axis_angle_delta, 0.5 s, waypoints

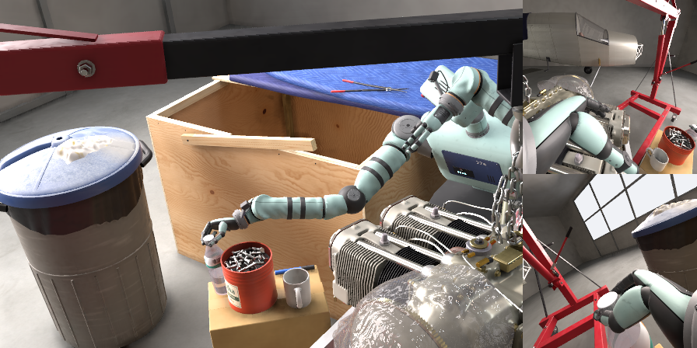R 854 -531 763, 93 16 -33, 17 -98 0, 9, tips 16 22 103, 14 48 103, 5 40 53. L 558 1 1107, 24 -66 -71, -94 -35 0, 81, tips 13 10 103, 18 -89 104, 3 -89 105. Camera 1861 781 1873, -61 -63 -48, -66 74 -13

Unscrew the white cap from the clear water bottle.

right position: 0.1 -0.5 1.8; rotation: 0.56 0.82 -0.15 0.1; gripper: 0.0; thumb: 0.4 4.6 -3.1; index: 1.0 -3.9 -3.2; middle: 0.0 -0.2 0.0
left position: 0.0 0.0 0.0; thumb: 0.0 0.0 0.0
